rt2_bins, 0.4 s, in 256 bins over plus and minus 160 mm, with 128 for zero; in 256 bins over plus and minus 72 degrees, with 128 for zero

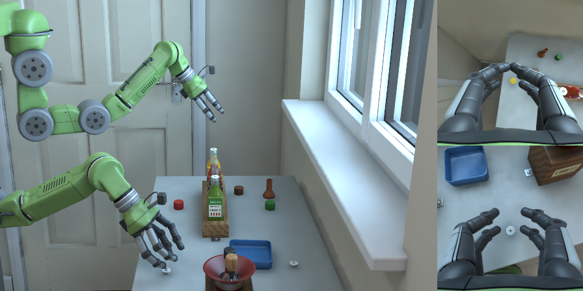R 603 -100 56, 63 2 -78, 3 -100 -1, 36, tips 18 -26 147, 18 26 146, -18 26 147, -18 -26 147. L 549 509 239, 56 24 -79, 39 -92 0, 0, tips 18 6 145, 18 -7 145, -18 -24 147, -18 24 147. Base. Camera 1004 -1178 719, -24 92 -32, 97 26 1

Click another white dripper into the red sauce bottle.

0 127 127 112 128 129 128 182 128 128 128 128 128 128 128 128 128 128 128 128 128 128 128 128 128 128 255 128 128 128 128 128 128 128 128 128 128 128 128 128 128 128
